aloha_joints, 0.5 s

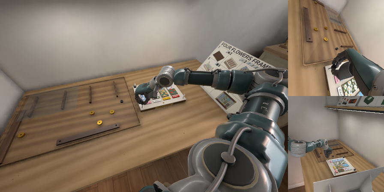R joints 70 90 -82 119 83 -43 3, 449 -304 77, 0 1 -100, 88 47 0, 10, tips 16 34 124, 24 60 125, 6 57 125, -10 42 56, -22 42 51. Torso joints 638. Base. Head -38 46. Camera 115 -55 560, 55 -42 -72, -61 -79 0
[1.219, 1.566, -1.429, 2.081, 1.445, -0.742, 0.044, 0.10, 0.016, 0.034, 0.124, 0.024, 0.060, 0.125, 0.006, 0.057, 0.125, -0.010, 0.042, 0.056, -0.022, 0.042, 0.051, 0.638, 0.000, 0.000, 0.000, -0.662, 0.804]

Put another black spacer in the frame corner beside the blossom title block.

[1.201, 1.557, -1.441, 2.069, 1.431, -0.717, 0.043, 0.00, 0.016, 0.043, 0.121, 0.023, 0.054, 0.123, 0.006, 0.053, 0.123, -0.011, 0.043, 0.056, -0.021, 0.041, 0.051, 0.638, 0.000, 0.000, 0.000, -0.661, 0.804]
